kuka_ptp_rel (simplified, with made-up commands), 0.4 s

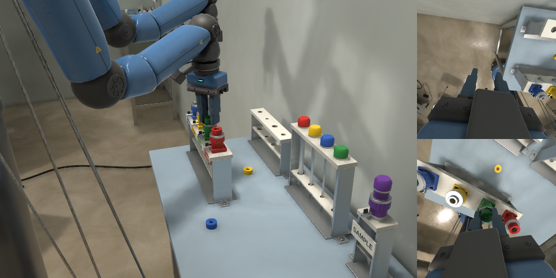R joints -39 12 92 0 -103 0, 412 53 188, 2 1 -100, 63 -78 1, 25. L joints 25 19 88 0 -108 -29, 503 410 228, 0 0 -100, -7 -100 0, 40. Torso joints 835. Base. Camera 192 -887 584, 20 88 -43, 97 -24 -4

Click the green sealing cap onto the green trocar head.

R: PTP_REL {A1 -0.21, A2 -0.25, A3 3.68, A4 -0.08, A5 -3.23, A6 0.18}
R: GRIP(0.0)
L: PTP_REL {A1 0.05, A2 -0.56, A3 1.33, A4 0.02, A5 -0.56, A6 -0.05}
